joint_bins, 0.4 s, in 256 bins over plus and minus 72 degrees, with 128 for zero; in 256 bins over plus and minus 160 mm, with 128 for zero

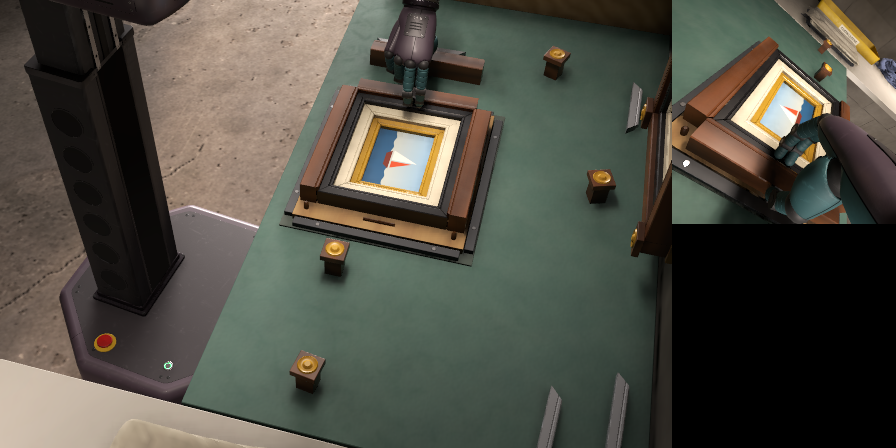R joints -11 69 28 92 109 -70 -15, 480 131 57, 1 -3 -100, 12 -99 3, 33, tips 15 23 124, 24 71 125, 6 71 125, -10 43 56, -22 42 51. Torso joints 852. Base. Camera 787 -996 1043, -25 61 -75, 93 38 0

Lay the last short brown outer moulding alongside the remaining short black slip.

124 124 133 126 134 122 127 107 128 127 128 128 129 128 128 129 128 128 127 132 128 127 130 128 128 128 128
